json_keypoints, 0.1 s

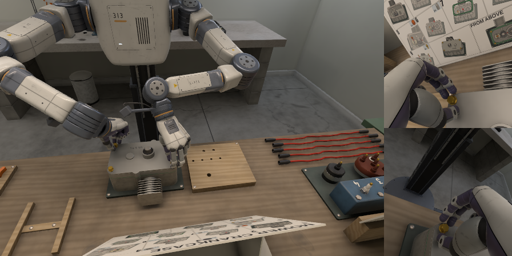R 458 -85 117, -5 2 -100, -97 25 6, 17, tips 15 31 124, 24 63 125, 7 63 125, -10 40 66, -22 39 60. L 561 102 118, 5 2 -100, -90 -43 -6, 17, tips 15 -31 124, 24 -63 125, 6 -62 126, -10 -40 66, -21 -39 60. Base. Camera 991 80 604, -76 14 -63, 16 99 3
{"right": {"points": [465.0, -87.5, 237.1, 476.5, -89.8, 116.3, 440.5, -80.3, 118.4], "thumb": [14.8, 30.6, 123.7], "index": [23.6, 62.7, 125.5], "middle": [6.6, 63.1, 125.0], "ring": [-10.1, 40.3, 65.9], "little": [-21.8, 39.0, 59.8]}, "left": {"points": [554.6, 99.3, 237.9, 544.3, 93.9, 117.1, 577.5, 109.5, 119.1], "thumb": [14.7, -30.9, 124.3], "index": [23.9, -62.8, 125.5], "middle": [6.4, -62.4, 125.6], "ring": [-9.5, -39.8, 65.7], "little": [-21.1, -38.8, 59.7]}, "base": [0.0, 0.0, 0.000]}

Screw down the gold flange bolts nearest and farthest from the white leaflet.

{"right": {"points": [465.8, -87.2, 232.8, 477.0, -90.0, 111.9, 441.1, -80.4, 114.1], "thumb": [14.9, 30.7, 124.8], "index": [23.2, 62.7, 125.4], "middle": [6.5, 62.2, 125.4], "ring": [-9.5, 40.4, 65.2], "little": [-20.9, 38.9, 59.2]}, "left": {"points": [556.0, 98.9, 234.0, 545.1, 94.0, 113.2, 578.3, 109.5, 115.2], "thumb": [14.7, -30.7, 124.4], "index": [23.6, -62.4, 125.5], "middle": [6.4, -62.5, 125.6], "ring": [-10.5, -39.9, 65.4], "little": [-20.6, -38.8, 59.7]}, "base": [0.0, 0.1, 0.000]}
